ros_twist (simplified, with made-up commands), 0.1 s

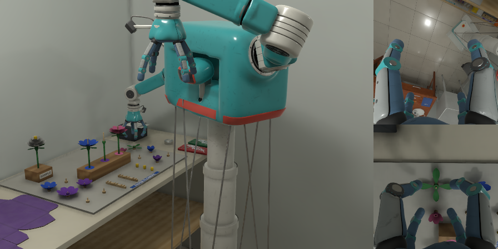R -35 -717 885, -1 -3 -100, 34 94 -3, 65, tips 0 -39 123, 40 0 123, 0 39 123, -39 0 124. L 424 313 1394, 0 0 -100, 0 -100 0, 126, tips 0 73 123, 73 0 123, 0 -73 123, -73 0 123. Base. Camera 1009 1225 1590, -55 -78 -29, -82 57 0

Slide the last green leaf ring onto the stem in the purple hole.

right_twist: {linear: {x: 0.007, y: -0.004, z: -0.102}, angular: {x: 0.00, y: 0.00, z: 0.00}}
right_gripper: {position: 0.043}
right_thumb: {thumb_x: 0.000, thumb_y: 0.038, thumb_z: 0.001}
right_index: {index_x: -0.031, index_y: 0.000, index_z: 0.001}
right_middle: {middle_x: 0.000, middle_y: -0.031, middle_z: 0.001}
right_ring: {ring_x: 0.045, ring_y: 0.000, ring_z: 0.001}
left_twist: {linear: {x: 0.000, y: 0.000, z: 0.000}, angular: {x: 0.00, y: 0.00, z: 0.00}}
left_gripper: {position: 0.126}
left_thumb: {thumb_x: 0.000, thumb_y: 0.000, thumb_z: 0.000}
left_index: {index_x: 0.000, index_y: 0.000, index_z: 0.000}
left_middle: {middle_x: 0.000, middle_y: 0.000, middle_z: 0.000}
left_ring: {ring_x: 0.000, ring_y: 0.000, ring_z: 0.000}
cmd_vel: {linear: {x: 0.000, y: 0.000}, angular: {z: 0.00}}
